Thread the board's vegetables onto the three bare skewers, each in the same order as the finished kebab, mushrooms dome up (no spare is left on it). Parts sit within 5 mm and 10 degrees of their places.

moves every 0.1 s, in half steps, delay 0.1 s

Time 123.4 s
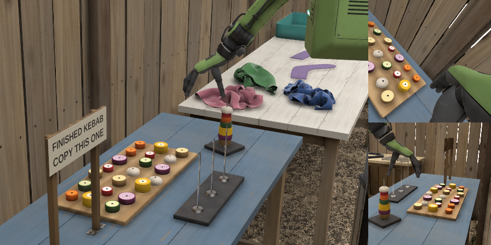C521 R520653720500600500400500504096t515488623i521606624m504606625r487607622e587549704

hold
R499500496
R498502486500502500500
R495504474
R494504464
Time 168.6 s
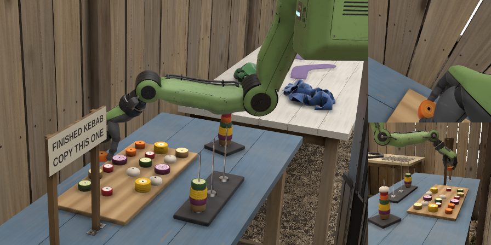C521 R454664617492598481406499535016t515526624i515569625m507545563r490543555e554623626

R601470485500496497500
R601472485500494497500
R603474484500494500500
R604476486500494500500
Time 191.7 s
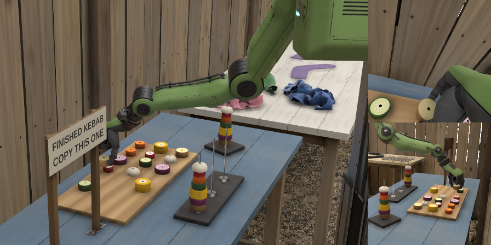C521 R449683653487598484422500563022t515521624i515572626m506544567r490540559e544617641

R584444475
R588448475501496502500m500500497r500501499
R588450475501496502500
R590454473500494500500
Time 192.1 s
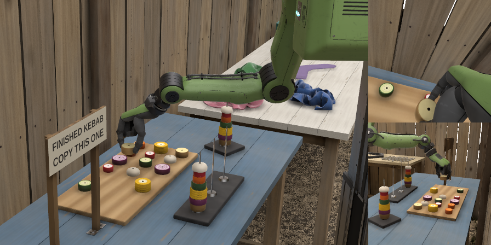C521 R468671649486598486421498561023t515520624i515572625m506544564r490542557e566620648

R590454473503492500500t500509499i501492499m500501499r500501499
R591456472501490502500
R590458473501488502500
R593460474500486500500
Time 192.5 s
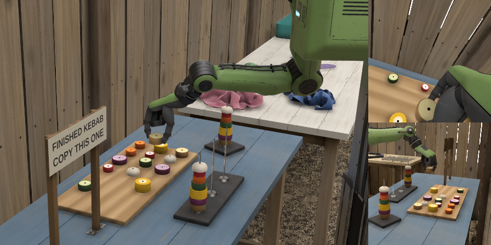C521 R488661644486598486417496556023t515521624i515572626m506545562r490543556e585617655

R594462473500484500500
R595466474497482500500
R595468474496480498500
R588474477496476495500
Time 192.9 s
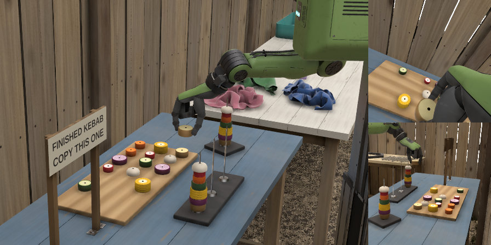C521 R508652639488598484411496546023t515521624i515572626m506545562r490543556e602606666

R575484480496474495500
R557494486496474495500
R538500491498478497500
R522506496499484498500
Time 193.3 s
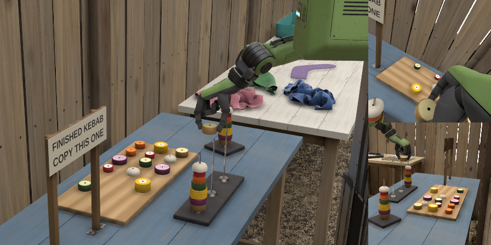C521 R523649635494598481404500528023t515521624i515572626m506545562r490543556e609589679

R512512496
R506512498500498500500
hold
hold
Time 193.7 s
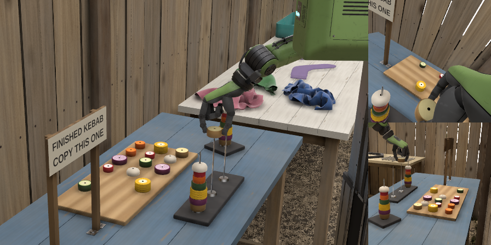C521 R525651634495598480403500523023t515521624i515572626m506545562r490543556e610586681

hold
R500500500
hold
R502502499
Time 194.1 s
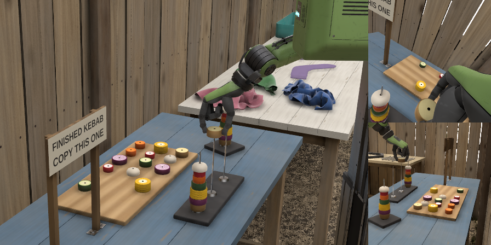C521 R525651634495598480403500523023t515521624i515572626m506545562r490543556e610586681

R500506500
R498510501500502500500
R500510500
R500514500500502500500
